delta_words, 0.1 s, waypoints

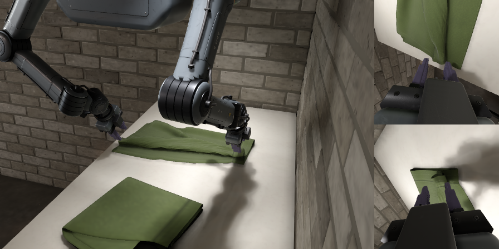R 203 584 1081, 24 80 54, -33 59 -73, 37. L -237 584 1152, 24 81 54, -32 59 -74, 37. Base. Camera 658, 1 43 90, 100 -3 0

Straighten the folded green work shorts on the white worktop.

R left 2 up 6 near 2 tipnear 5 tipleft 2 L right 2 up 7 near 2 tipnear 5 tipleft 2 B500500500
